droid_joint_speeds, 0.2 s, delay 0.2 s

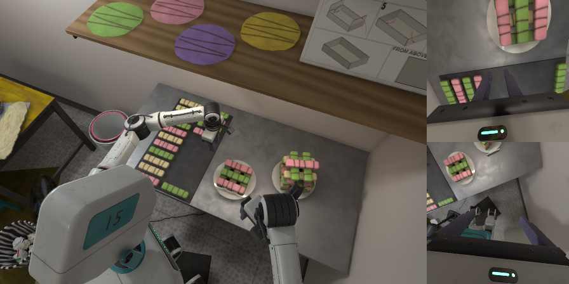R joints 140 36 -100 90 -49 109 -122, 383 -180 412, 0 0 -100, 0 -100 0, 128. L joints 78 40 -70 76 78 -99 -27, 553 275 106, 0 0 -100, -88 -48 0, 36. Torso joints 339. Base. Camera 212 -228 1175, 28 42 -86, 80 -60 -3

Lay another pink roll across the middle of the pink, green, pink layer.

[0.00, 0.00, 0.00, 0.00, 0.00, 0.00, 0.00, 0.00, -0.03, 0.07, 0.02, -0.57, -0.08, 0.14, -0.63, 0.72, 0.000, 0.000, 0.000, 0.00]
